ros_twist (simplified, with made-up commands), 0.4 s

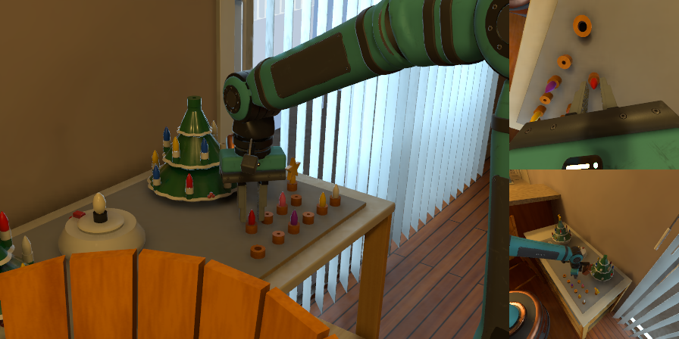R 626 -6 43, 0 0 -100, 45 89 0, 22. Camera -260 655 613, 73 -55 -40, -59 -80 2

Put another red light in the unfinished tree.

twist: {linear: {x: 0.002, y: 0.000, z: -0.003}, angular: {x: -0.01, y: -0.02, z: 0.00}}
gripper: {position: 0.009}
